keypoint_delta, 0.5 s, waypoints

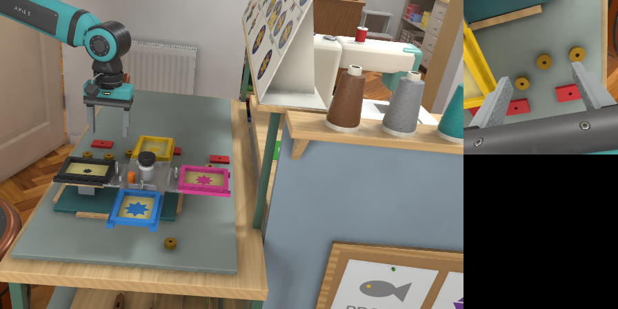R -252 514 1054, 0 100 0, -100 0 -1, 72. Camera 620, 5 46 89, 99 -11 0

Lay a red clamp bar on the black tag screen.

R461557589500499502500499501
